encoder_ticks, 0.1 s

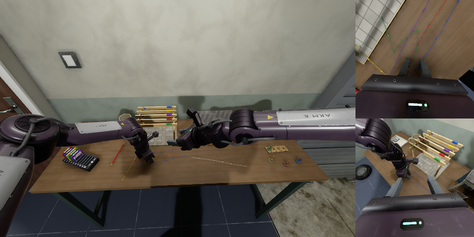R joints 114 46 -123 121 -20 -14 110, 528 -14 254, 53 59 -62, 75 -67 0, 67. L joints 91 21 -126 70 -45 12 89, 587 132 14, 10 -14 -98, -82 -57 0, 26. Torso joints 755. Camera 142 -4 676, 77 -3 -64, -4 -100 0
3348,2568,644,3425,1821,1887,3299,67,3078,2291,613,2847,1533,2184,3064,26,755

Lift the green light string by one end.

3348,2568,644,3424,1821,1887,3299,67,3077,2289,613,2842,1532,2188,3062,23,755
